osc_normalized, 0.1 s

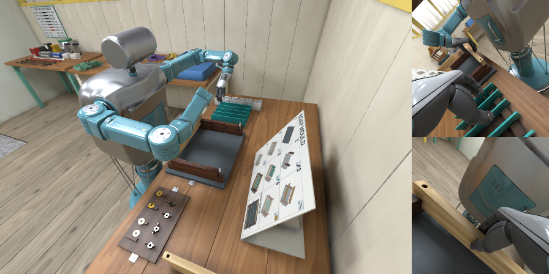R 323 3 93, 4 -3 -100, -100 -2 -4, 14, tips 15 32 126, 21 61 127, 3 61 126. L 395 347 130, -3 4 -100, 5 100 4, 45, tips 15 -17 125, 21 -76 125, 4 -77 125. Base. Camera 726 -631 660, -33 71 -63, 93 37 -7

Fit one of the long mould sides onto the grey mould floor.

[-0.003, 0.005, -0.003, 0.002, 0.007, 0.001, 0.99, 0.000, 0.000, 0.000, 0.000, 0.000, 0.000, 0.000, 0.000, 0.000, 0.000, 0.000, 0.000, 0.000, 0.000, 0.000, 0.07, 0.000, 0.000, 0.000, 0.000, 0.000, 0.000, 0.000, 0.000, 0.000, 0.000, 0.000, 0.000]
